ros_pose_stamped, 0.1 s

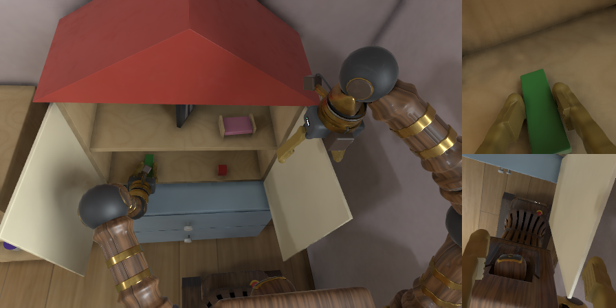R 363 -31 1042, 0 0 -100, 0 -100 0, 100. L 606 343 543, 90 -10 -43, -11 -99 0, 31. Camera 100 211 1500, 50 -16 -85, -9 -99 13
right_pose: {position: {x: 0.3634, y: -0.0315, z: 1.0424}, orientation: {x: 1.000, y: 0.000, z: -0.001, w: 0.001}}
right_gripper: {position: 0.1000}
left_pose: {position: {x: 0.6061, y: 0.3435, z: 0.5433}, orientation: {x: 0.843, y: -0.046, z: 0.535, w: 0.029}}
left_gripper: {position: 0.0306}

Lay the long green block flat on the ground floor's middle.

right_pose: {position: {x: 0.3635, y: -0.0316, z: 1.0424}, orientation: {x: 1.000, y: 0.000, z: 0.000, w: 0.001}}
left_pose: {position: {x: 0.6255, y: 0.3074, z: 0.5531}, orientation: {x: 0.840, y: -0.086, z: 0.533, w: 0.055}}
left_gripper: {position: 0.0009}
